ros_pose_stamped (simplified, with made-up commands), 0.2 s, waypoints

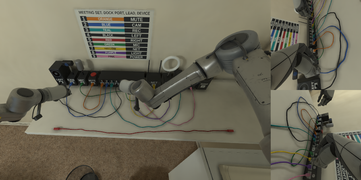R 632 38 100, 61 -20 -76, 37 93 5, 9, tips 16 32 134, 16 69 135, 7 47 80, -11 43 71. L 588 414 96, 55 34 -77, -53 85 0, 8, tips 16 -34 134, 16 -68 135, 7 -47 80, -11 -43 71. Base. Head 0 47. Camera 136 3 633, 68 0 -73, 0 -100 0
right_pose: {position: {x: 0.6323, y: 0.0377, z: 0.1004}, orientation: {x: 0.184, y: 0.921, z: -0.039, w: 0.341}}
right_gripper: {position: 0.0093}
right_thumb: {thumb_x: 0.0156, thumb_y: 0.0324, thumb_z: 0.1339}
right_index: {index_x: 0.0163, index_y: 0.0690, index_z: 0.1354}
right_middle: {middle_x: 0.0067, middle_y: 0.0468, middle_z: 0.0802}
right_ring: {ring_x: -0.0106, ring_y: 0.0433, ring_z: 0.0715}
left_pose: {position: {x: 0.5877, y: 0.4141, z: 0.0961}, orientation: {x: -0.259, y: 0.903, z: 0.092, w: 0.329}}
left_gripper: {position: 0.0076}
left_thumb: {thumb_x: 0.0158, thumb_y: -0.0336, thumb_z: 0.1341}
left_index: {index_x: 0.0165, index_y: -0.0675, index_z: 0.1352}
left_middle: {middle_x: 0.0070, middle_y: -0.0473, middle_z: 0.0804}
left_ring: {ring_x: -0.0109, ring_y: -0.0434, ring_z: 0.0712}
base: {forward: 0.0000, left: 0.0000, turn_left: 0.000}
head: {pan: -0.001, tilt: 0.819}

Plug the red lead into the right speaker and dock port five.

right_pose: {position: {x: 0.5956, y: -0.0547, z: 0.1008}, orientation: {x: 0.278, y: 0.898, z: -0.080, w: 0.332}}
right_thumb: {thumb_x: 0.0155, thumb_y: 0.0322, thumb_z: 0.1339}
right_index: {index_x: 0.0162, index_y: 0.0698, index_z: 0.1348}
right_middle: {middle_x: 0.0072, middle_y: 0.0470, middle_z: 0.0794}
right_ring: {ring_x: -0.0106, ring_y: 0.0431, ring_z: 0.0716}
left_pose: {position: {x: 0.5570, y: 0.4147, z: 0.0993}, orientation: {x: -0.344, y: 0.875, z: 0.125, w: 0.319}}
left_gripper: {position: 0.0078}
left_thumb: {thumb_x: 0.0154, thumb_y: -0.0331, thumb_z: 0.1348}
left_index: {index_x: 0.0161, index_y: -0.0678, index_z: 0.1356}
left_middle: {middle_x: 0.0069, middle_y: -0.0477, middle_z: 0.0799}
left_ring: {ring_x: -0.0109, ring_y: -0.0432, ring_z: 0.0715}
base: {forward: -0.0001, left: 0.0000, turn_left: 0.000}
head: {pan: -0.002, tilt: 0.819}
